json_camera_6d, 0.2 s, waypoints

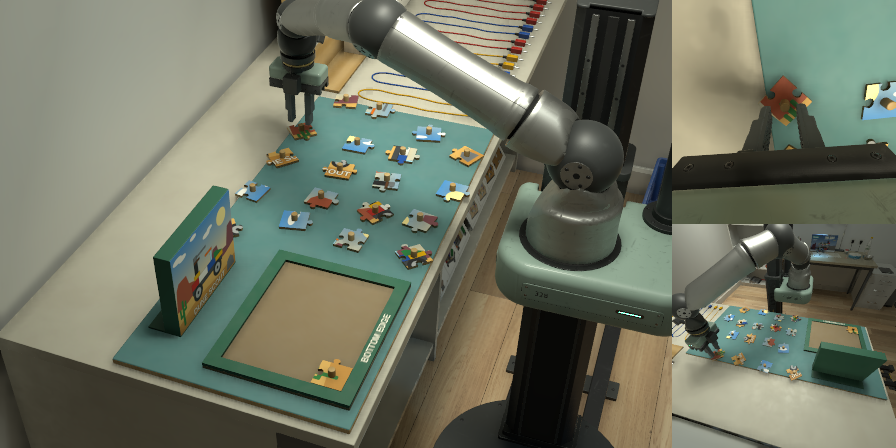R -74 -222 2010, 1 79 62, 93 22 -29, 28. Camera 1115, -1 -79 -62
{"arm": {"position": [-0.074, -0.222, 2.010], "rotation": [0.364, -0.580, 0.729, 0.931, 0.216, -0.293], "gripper": 0.028}}

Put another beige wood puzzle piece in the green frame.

{"arm": {"position": [-0.071, -0.209, 2.023], "rotation": [0.359, -0.578, 0.733, 0.933, 0.214, -0.288], "gripper": 0.028}}
